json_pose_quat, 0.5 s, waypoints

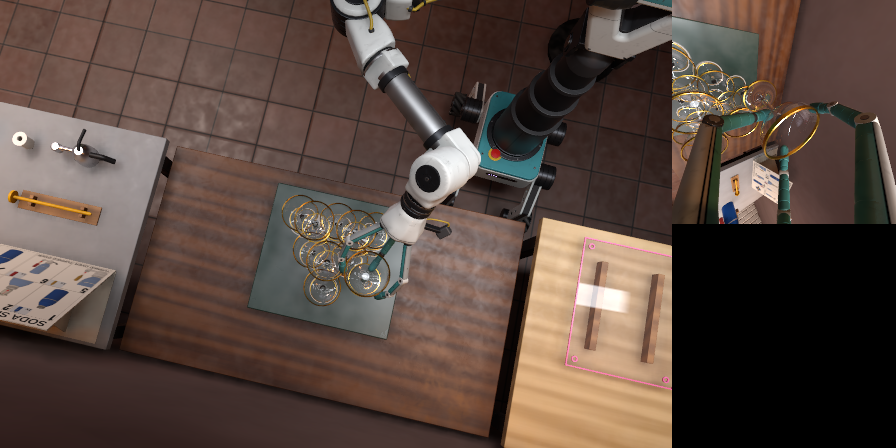R 683 -386 385, 62 -22 -75, 70 -27 66, 70, tips 0 -27 200, 42 25 200, -42 24 199. Base. Camera 780 -413 1517, -16 -5 -99, -28 96 -1
{"arm": {"position": [0.683, -0.386, 0.385], "rotation": [0.286, 0.772, 0.530, 0.204], "gripper": 0.070, "thumb": [0.000, -0.027, 0.200], "index": [0.042, 0.025, 0.200], "middle": [-0.042, 0.024, 0.199]}, "base": [0.000, 0.000, 0.000]}

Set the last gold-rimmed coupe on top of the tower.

{"arm": {"position": [0.598, -0.467, 0.385], "rotation": [0.291, 0.795, 0.499, 0.187], "gripper": 0.055, "thumb": [0.000, -0.026, 0.200], "index": [0.035, 0.024, 0.199], "middle": [-0.035, 0.022, 0.199]}}
